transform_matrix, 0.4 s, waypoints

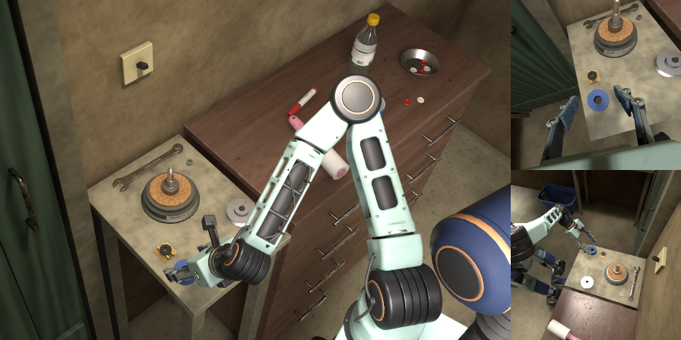R 453 52 945, 56 -18 -81, -31 -95 0, 82. Camera 82 629 2141, 25 -58 -78, -86 -51 10
matrix: 0.768 -0.309 0.561 0.453 -0.250 -0.951 -0.181 0.052 0.590 -0.001 -0.808 0.945; gripper: 0.082

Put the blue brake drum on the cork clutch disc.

matrix: 0.770 -0.307 0.559 0.451 -0.248 -0.952 -0.180 0.053 0.587 0.000 -0.809 0.945
